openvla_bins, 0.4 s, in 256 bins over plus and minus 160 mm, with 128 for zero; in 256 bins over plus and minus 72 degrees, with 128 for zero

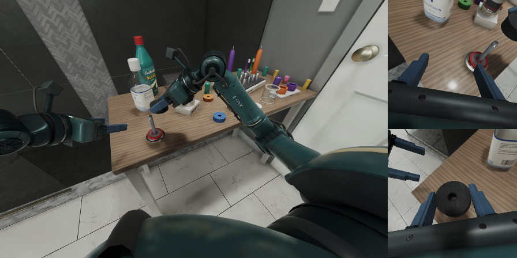R -116 -82 425, -79 36 50, 17 -65 74, 56. L -258 -15 404, 28 -10 96, 94 21 -25, 80. Base. Head -23 42. Camera 372, 0 -74 -67

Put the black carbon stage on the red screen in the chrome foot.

106 139 127 128 128 128 107 128 128 128 128 128 128 185 128 128 128 128 128
